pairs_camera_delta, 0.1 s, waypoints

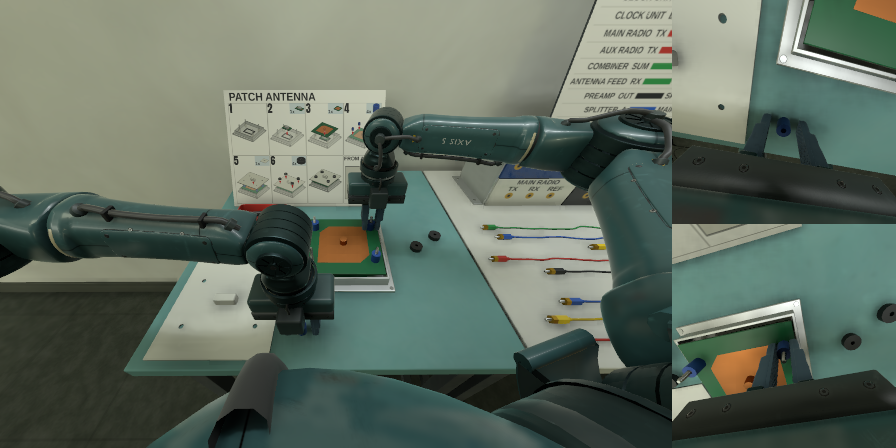R 80 0 512, 0 74 67, 100 -1 1, 17. L -58 173 377, 0 74 67, 100 0 0, 36. Base. Head -16 42. Camera 1195, 0 -74 -67

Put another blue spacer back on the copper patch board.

R: position x=+0 y=+0 z=-1 rotation rx=+0.1 ry=+0.1 rz=-0.1 grip=+27 | L: position x=+0 y=-1 z=+0 rotation rx=+0.3 ry=-0.1 rz=-0.1 grip=-24 | base forward=+0 left=+0 turn_left=+0.0 | head pan=+0.1 tilt=+0.0
